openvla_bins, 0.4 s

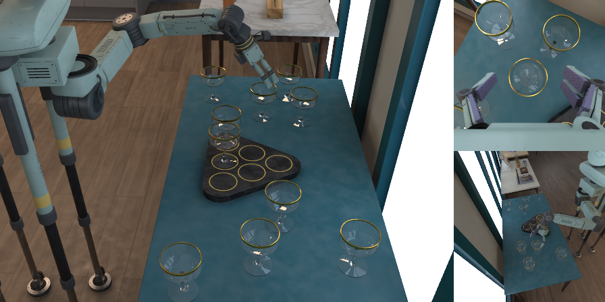R 125 -254 1621, 46 58 67, 39 55 -74, 114. Base. Camera 933, 1 -80 -60

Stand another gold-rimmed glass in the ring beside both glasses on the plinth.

131 132 137 128 130 129 243 128 128 128
